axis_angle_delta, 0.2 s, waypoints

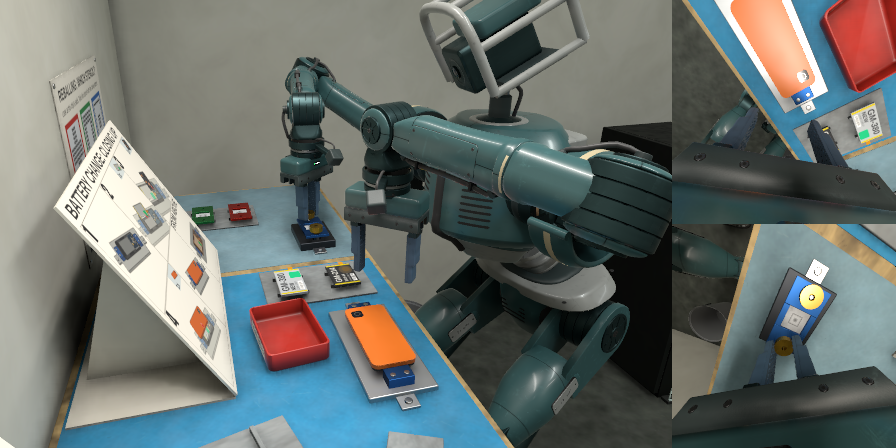R 298 -232 47, 0 -1 -100, 92 40 0, 23. L 347 105 81, 1 0 -100, 53 -85 0, 70. Base. Camera 755 670 442, -46 -80 -39, -86 50 -1

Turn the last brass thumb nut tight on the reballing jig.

right position: 0.0 0.0 0.0; rotation: 0.00 0.00 -1.00 28.0; gripper: 1.8
left position: 0.0 0.0 0.0
base: 0.0 0.0 0.0
